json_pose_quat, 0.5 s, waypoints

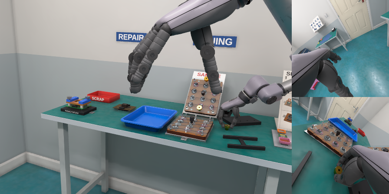R 288 -463 24, 1 0 -100, 94 -34 0, 20, tips 15 27 124, 22 63 126, 5 61 125, -11 40 66, -27 38 59. L 579 258 347, 0 0 -100, -100 0 0, 96, tips 15 12 123, 26 -105 124, 5 -106 125, -16 -106 122, -40 -102 103. Base. Camera 604 624 421, 6 -97 -25, -100 -7 4
{"right": {"position": [0.288, -0.463, 0.024], "rotation": [0.001, 0.818, 0.575, 0.003], "gripper": 0.020, "thumb": [0.015, 0.027, 0.124], "index": [0.022, 0.063, 0.126], "middle": [0.005, 0.061, 0.125], "ring": [-0.011, 0.040, 0.066], "little": [-0.027, 0.038, 0.059]}, "left": {"position": [0.579, 0.258, 0.347], "rotation": [0.000, 0.707, -0.707, 0.000], "gripper": 0.096, "thumb": [0.015, 0.012, 0.123], "index": [0.026, -0.105, 0.124], "middle": [0.005, -0.106, 0.125], "ring": [-0.016, -0.106, 0.122], "little": [-0.040, -0.102, 0.103]}, "base": [0.000, 0.000, 0.000]}

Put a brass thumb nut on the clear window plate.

{"right": {"position": [0.298, -0.468, 0.078], "rotation": [0.001, 0.774, 0.633, 0.000], "gripper": 0.003, "thumb": [0.016, 0.040, 0.121], "index": [0.021, 0.055, 0.123], "middle": [0.005, 0.057, 0.124], "ring": [-0.011, 0.040, 0.061], "little": [-0.027, 0.038, 0.055]}}
